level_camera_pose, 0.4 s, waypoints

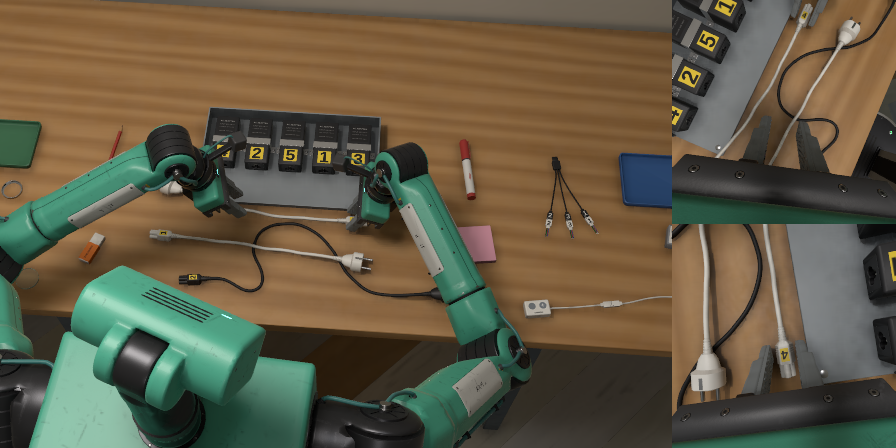R 44 1515 867, -38 93 3, 8 0 100, 27. L -169 1410 837, 42 90 9, 20 0 -98, 30. Camera 1539, 1 87 49, 100 -1 0
R511879467462593503508500600027 L458852459542590509520500402030

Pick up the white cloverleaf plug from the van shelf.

R511880467461592503507500600028 L458853459543590509520501402030
